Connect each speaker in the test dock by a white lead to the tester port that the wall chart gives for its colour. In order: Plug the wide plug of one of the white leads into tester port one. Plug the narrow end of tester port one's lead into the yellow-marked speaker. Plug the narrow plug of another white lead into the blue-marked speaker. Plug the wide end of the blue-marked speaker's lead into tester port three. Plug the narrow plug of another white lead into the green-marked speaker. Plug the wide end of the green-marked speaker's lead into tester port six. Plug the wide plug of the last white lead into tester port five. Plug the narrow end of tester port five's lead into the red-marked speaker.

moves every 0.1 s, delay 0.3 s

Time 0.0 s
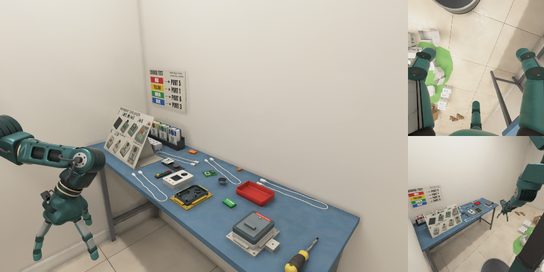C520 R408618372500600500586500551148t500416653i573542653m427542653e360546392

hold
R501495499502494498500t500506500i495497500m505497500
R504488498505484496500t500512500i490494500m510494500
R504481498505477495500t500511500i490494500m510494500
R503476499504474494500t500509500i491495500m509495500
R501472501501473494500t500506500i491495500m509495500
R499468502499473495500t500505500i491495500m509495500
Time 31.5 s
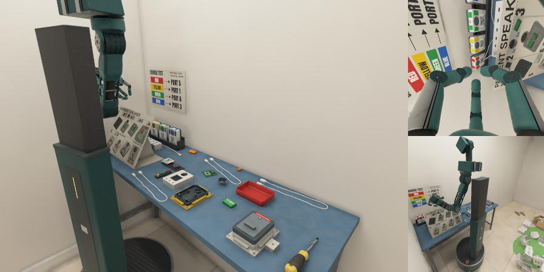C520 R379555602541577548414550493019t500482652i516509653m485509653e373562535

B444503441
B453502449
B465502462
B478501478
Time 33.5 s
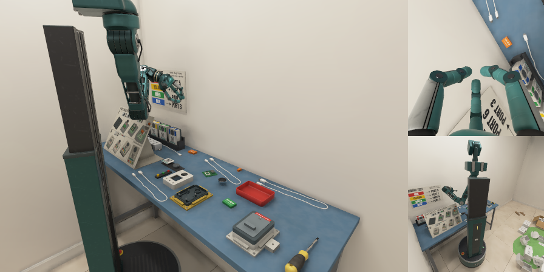C520 R464555575562577512428550548019t500482652i516509653m485509653e416562525

hold
hold
hold
hold
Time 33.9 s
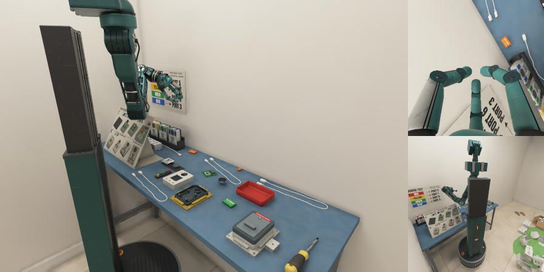C520 R461555575563577512429551548019t500482652i516509653m485509653e416562525

hold
hold
R501499500
R501495500e500495500
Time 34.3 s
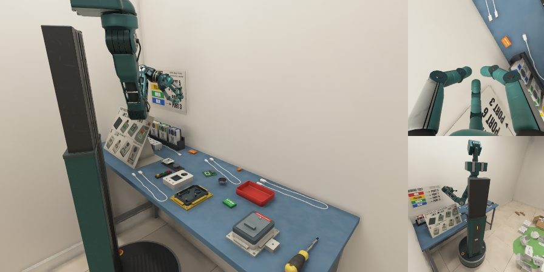C520 R462555575563577512429551548019t500482652i516509653m485509653e416562525

R501491500e500490500
R500492500e500491499
hold
hold
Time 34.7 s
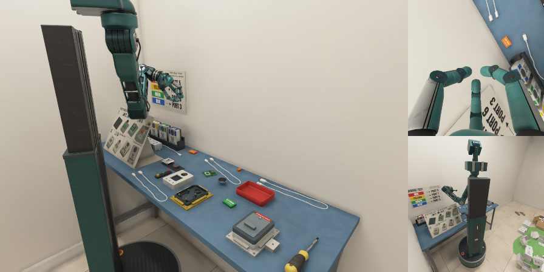C520 R462553575563577512429551548019t500482652i516509653m485509653e416561526

R500500500
hold
hold
R507515502501499506500
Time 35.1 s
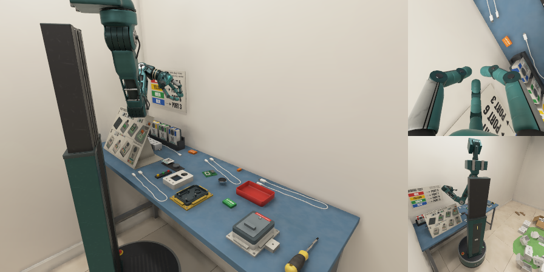C520 R462552575563577512429551548019t500482652i516509653m485509653e416559525

R515531503501499512500
R522542502500500516500
R524547501498502518500
R524550500497504519500
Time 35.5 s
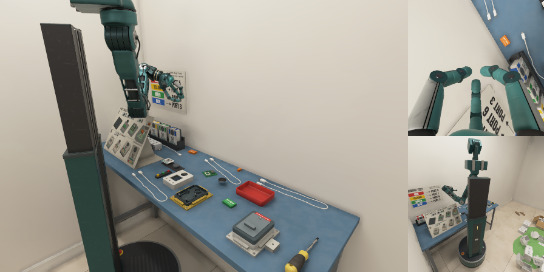C520 R463556575558580513425546548019t500482652i516509653m485509653e417559525

R522551499498506520500
R518553498499509520500
R513554498500512519500
R506554499500514517500
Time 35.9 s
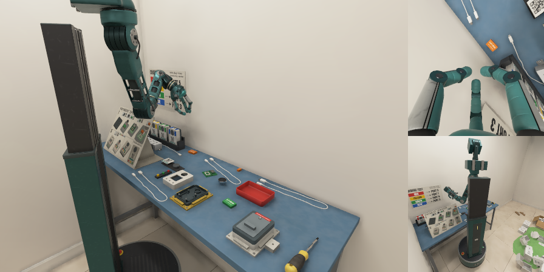C520 R473577576535593508418527550019t500482652i516509653m485509653e424560523

R500554500500515516500
R492554502500516514500
R485552503499517512500
R478547501497517509500
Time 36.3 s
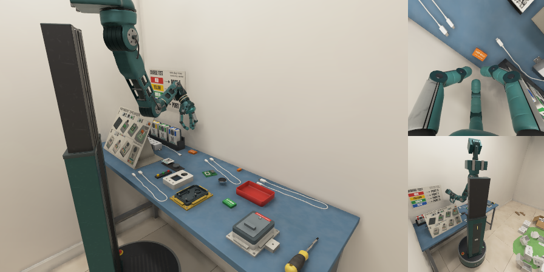C520 R476601575510599503424505565019t500482652i516509653m485509653e432558524

R475541500496515507500
R476532499496512505500
R480523498496510502500
R488513498
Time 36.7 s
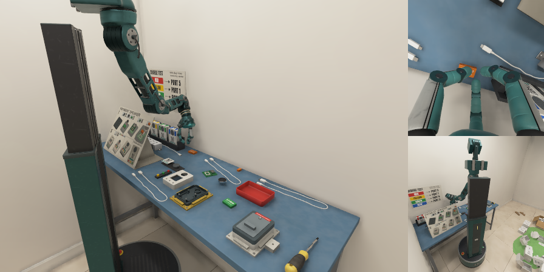C520 R469623576494600500442496582019t500482652i516509653m485509653e436555529

R496504499499502501500
R499501499500500501500
hold
hold
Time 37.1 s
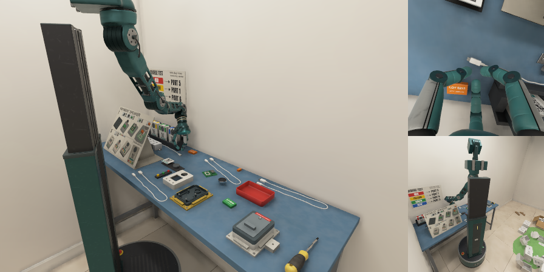C520 R462631575491600497452499588019t500482652i516509653m485509653e436551535

R497508495500501500500
R493516491
R494516493500501500500
R498510497
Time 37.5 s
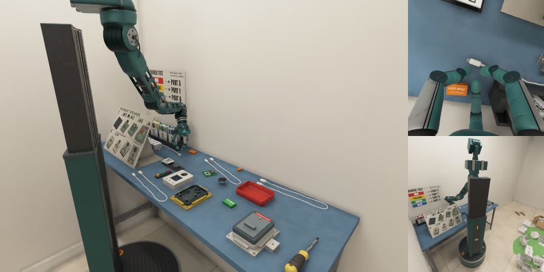C520 R462632575490599497452498588019t500482652i516509653m485509653e436551535

R501506500
R501505500
R500505500
R500505500
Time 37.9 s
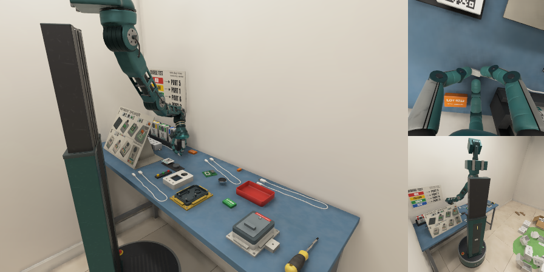C520 R460637572490599497454498589019t500482652i516509653m485509653e435552534

hold
R499503501
hold
hold
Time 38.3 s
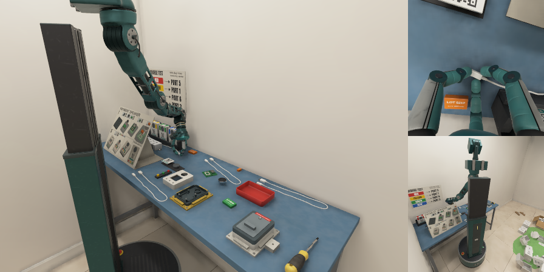C520 R460639572490599496454499589019t500482652i516509653m485509653e436551535

R499504501
R499505501t500499501i497498500m503498500
Ri495497500m505497500
hold
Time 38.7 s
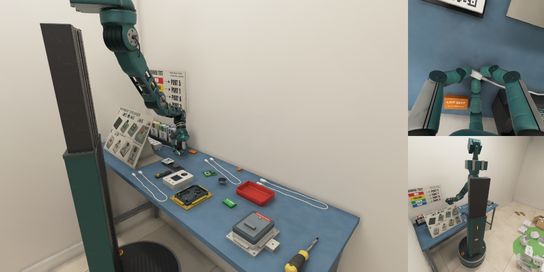C520 R460639572490599496454499589019t500482652i516509653m485509653e436551536

Ri500500499m505497499
Rt500502499i495497497m503498498
Rt500503499i494496496m504498497
hold
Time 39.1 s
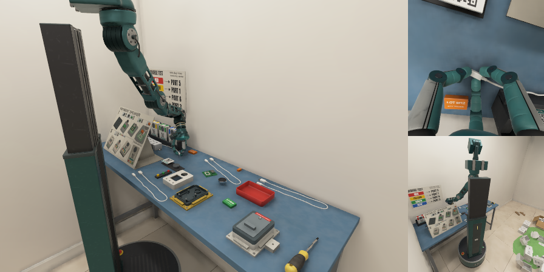C520 R460639572490599496454499589016t500482652i514508654m488507653e436550536

R499501501i494496498
R499498501i495497498
R499494501
R500492500
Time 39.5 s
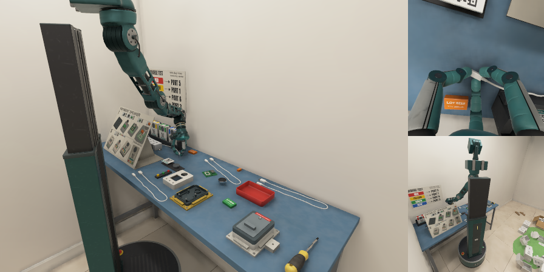C520 R460639572490599496454499589014t500483651i513508652m488507652e436550536

R500494499
hold
hold
hold
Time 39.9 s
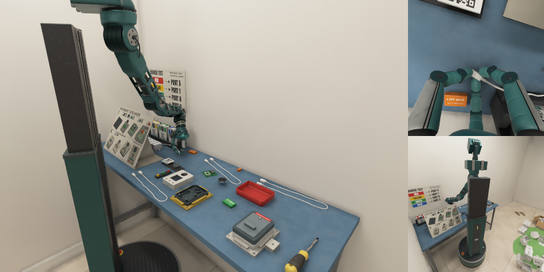C520 R460637572490599497454498589013t500484651i513508653m488507652e435552534

R501492500506500500500
R502482499513500501500
R502476495518500500500
R501473493520499499500
